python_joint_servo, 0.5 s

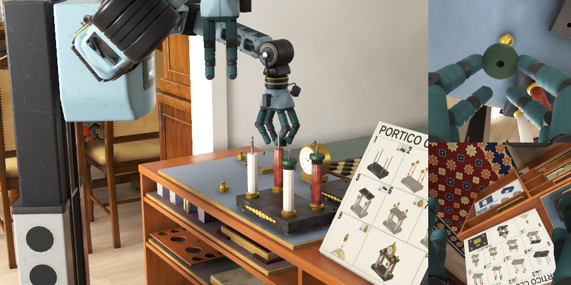R joints 127 73 -84 136 129 -109 -19, 268 -231 424, 0 0 -100, 0 100 0, 112, tips 19 -66 131, 19 66 131, -19 66 131, -19 -66 131. L joints 94 75 -110 117 -97 75 0, 405 314 153, 1 0 -100, 73 -69 1, 29, tips 18 23 131, 19 -22 131, -19 -15 129, -19 15 129. Torso joints 752. Base. Camera 276 -1463 603, -2 97 -25, 100 1 -2
right.servo_j([2.216, 1.271, -1.458, 2.378, 2.260, -1.907, -0.331])
right.gripper.move(0.112)
right.move_thumb(0.019, -0.066, 0.131)
right.move_index(0.019, 0.066, 0.131)
right.move_middle(-0.019, 0.066, 0.131)
right.move_ring(-0.019, -0.066, 0.131)
left.servo_j([1.634, 1.305, -1.919, 2.045, -1.699, 1.301, 0.001])
left.gripper.move(0.029)
left.move_thumb(0.018, 0.023, 0.131)
left.move_index(0.019, -0.022, 0.131)
left.move_middle(-0.019, -0.015, 0.129)
left.move_ring(-0.019, 0.015, 0.129)
torso.move(0.752)
base.move(0.000, 0.000, 0.000)

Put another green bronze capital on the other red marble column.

right.servo_j([2.218, 1.271, -1.457, 2.377, 2.262, -1.908, -0.331])
left.servo_j([1.744, 1.120, -1.787, 2.205, -1.543, 1.474, 0.299])
left.gripper.move(0.013)
left.move_thumb(0.018, 0.016, 0.130)
left.move_index(0.019, -0.012, 0.128)
left.move_middle(-0.019, -0.012, 0.129)
left.move_ring(-0.019, 0.012, 0.129)
torso.move(0.751)
